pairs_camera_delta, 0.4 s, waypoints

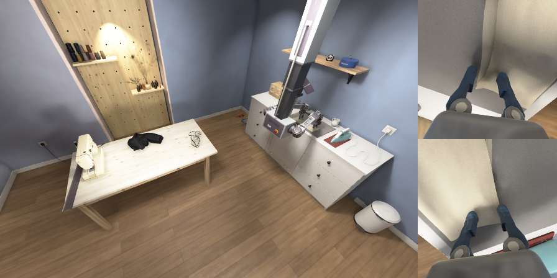R 1360 -161 2048, 18 66 73, 87 -45 20, 35. L 1266 -296 2195, 17 66 73, -88 44 -19, 35. Base. Camera 1303, 0 -74 -68

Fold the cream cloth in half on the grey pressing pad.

R: position x=+8 y=-29 z=-21 rotation rx=+2.7 ry=+5.4 rz=-1.8 grip=+14 | L: position x=+15 y=-24 z=-11 rotation rx=+3.0 ry=+4.3 rz=-4.7 grip=+15 | base forward=+0 left=+0 turn_left=+0.0
